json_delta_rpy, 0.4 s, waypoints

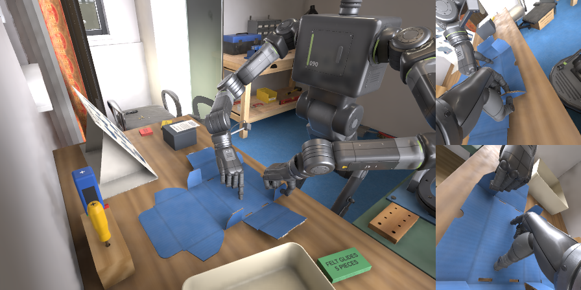R 486 21 12, 1 0 -100, 22 97 0, 72, tips 15 -13 123, 15 105 124, 6 44 74, -10 40 66, -21 39 60. L 402 143 32, -7 -1 -100, -16 99 0, 0, tips 16 -32 109, 20 -49 106, 6 -45 62, -10 -43 56, -22 -42 51. Base. Camera 897 515 553, -49 -70 -51, -82 58 0

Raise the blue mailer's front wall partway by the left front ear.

{"right": {"position": {"x": -2.3, "y": -2.4, "z": -17.1}, "rotation": {"roll": -2.6, "pitch": 1.0, "yaw": -0.3}, "grip": 0.74, "thumb": {"thumb_x": -0.3, "thumb_y": 1.8, "thumb_z": 0.6}, "index": {"index_x": -0.3, "index_y": 3.2, "index_z": -1.3}, "middle": {"middle_x": 0.0, "middle_y": 0.0, "middle_z": -0.7}, "ring": {"ring_x": -0.1, "ring_y": 0.1, "ring_z": 0.5}, "little": {"little_x": 0.3, "little_y": 0.0, "little_z": 0.1}}, "left": {"position": {"x": 0.2, "y": 0.0, "z": -0.6}, "rotation": {"roll": -0.1, "pitch": 0.1, "yaw": 0.1}, "grip": 0.15, "thumb": {"thumb_x": 0.6, "thumb_y": 9.4, "thumb_z": -0.3}, "index": {"index_x": -2.0, "index_y": -15.6, "index_z": 1.9}, "middle": {"middle_x": 0.0, "middle_y": 0.1, "middle_z": 3.1}, "ring": {"ring_x": 0.0, "ring_y": 1.0, "ring_z": 4.0}, "little": {"little_x": 0.0, "little_y": 2.0, "little_z": 4.0}}}
